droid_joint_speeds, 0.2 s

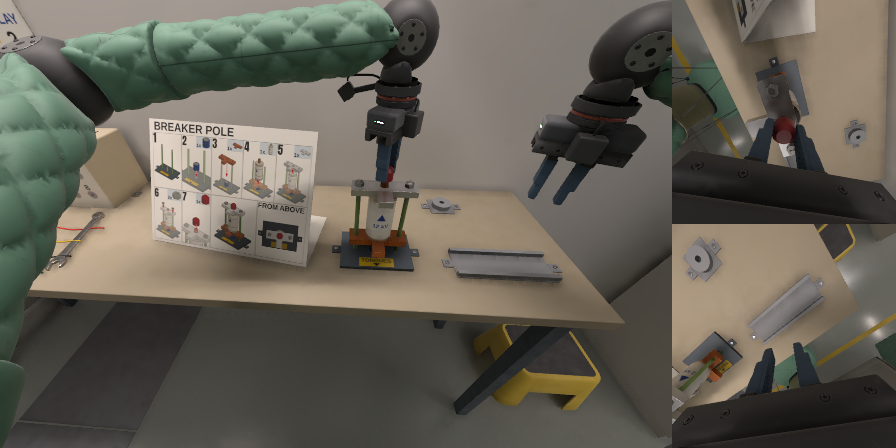R joints 146 82 -122 135 -69 102 87, 476 -413 212, 0 0 -100, -57 -82 0, 27. L joints 105 16 -83 111 108 -95 -32, 566 -148 222, 0 0 -100, 78 -63 0, 28. Torso joints 485. Camera 144 -13 453, 76 -7 -64, -9 -100 0

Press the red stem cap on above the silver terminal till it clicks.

[0.00, 0.00, 0.00, 0.00, 0.00, 0.00, 0.00, 0.75, -0.02, 0.00, -0.02, 0.02, -0.03, 0.02, 0.01, 1.00, 0.000]
